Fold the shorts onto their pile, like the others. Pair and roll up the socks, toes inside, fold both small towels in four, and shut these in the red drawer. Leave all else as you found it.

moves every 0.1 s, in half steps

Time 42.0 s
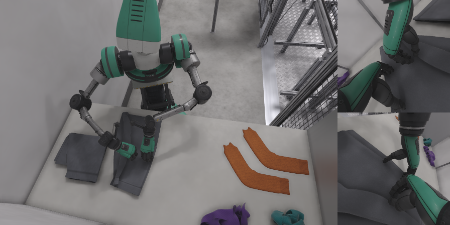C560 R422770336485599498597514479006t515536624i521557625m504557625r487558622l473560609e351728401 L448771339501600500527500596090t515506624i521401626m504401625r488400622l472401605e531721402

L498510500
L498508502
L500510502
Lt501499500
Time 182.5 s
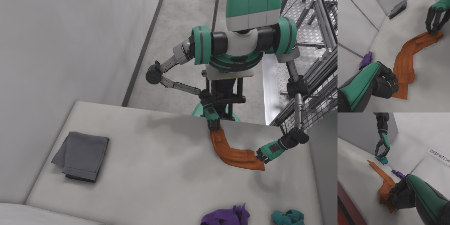C560 R554770372516582445523443421000t516541625i523553627m502548625r487547622l473548610e463713437 L606756326500600500593500536003t515462624i521444625m504444625r487443622l472441609e663723406

R500496500t504539478m503491495r500501500l499501500
R500494500498502500500t502525487i497485493m502499497r499508501l498508501
R500494500t499497498i499506499m500517501r499519501l496519502
R500496500t498476501i499520500m500528502r500527500l500524500
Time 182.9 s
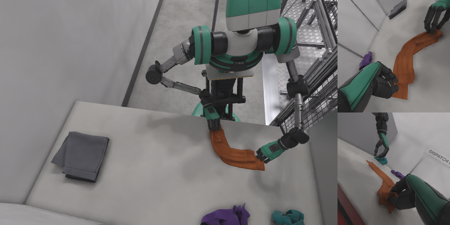C560 R554769372515582444522442421002t516540623i522557626m503557625r486559623l470561611e463713437 L606756326500600500593500536003t515462624i521444625m504444625r487443622l472441609e663723406

R500496502t499472501i499523499m501523501r500520500l500521499
R500494502i499520498m501515499r501509499l502513498
R499494504502500500500t500492499i500508499r501506499l502508499
R499494506506500501500i500501500m500502500
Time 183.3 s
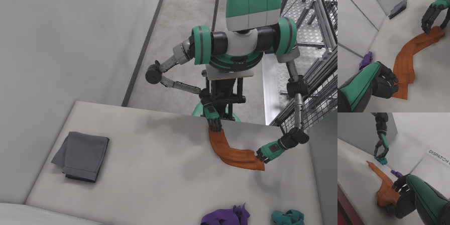C560 R554768373515582445522443421048t515516624i521579625m504578625r488576622l472580609e463713437 L606756326500600500593500536003t515462624i521444625m504444625r487443622l472441609e663723406

R498494510508500501500
R496492512508500503500
R496488514512500504500
R496484514517500505500
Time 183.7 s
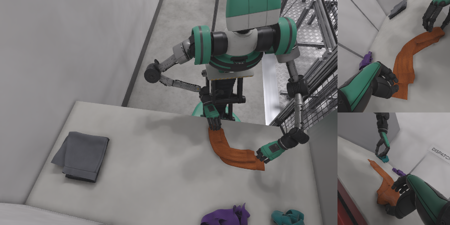C560 R553767375513586450523448417047t515516624i521578626m504578626r488578622l473580609e462711437 L606756326500600500593500536003t515462624i521444625m504444625r487443622l472441609e663723406

R496478512521500505500
R499476506521500505500
R502484502516498504500
hold
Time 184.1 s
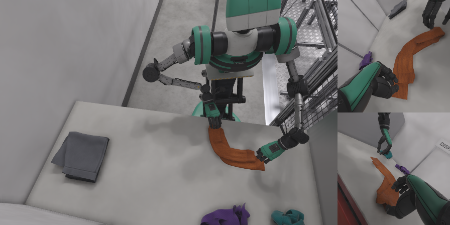C560 R553763377510592463525462411047t515516624i521578626m504578626r488578622l473581609e460707436 L606756326500600500593500536003t515462624i521444625m504444625r487443622l472441609e663723406

hold
hold
R501500492506504501500t500497501i500504500m500504500r500504500l500503500
R505500483512506502500
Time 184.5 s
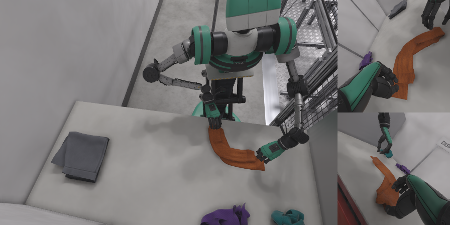C560 R553763376510593465524464410050t515514625i521580626m504579626r488580622l473582609e461707435 L606756326500600500593500536003t515462624i521444625m504444625r487443622l472441609e663723406

R509498471519508505500t500497500i500503500
R510498465523508506500e523518457
R510500465527510506500
R509502467527510506500
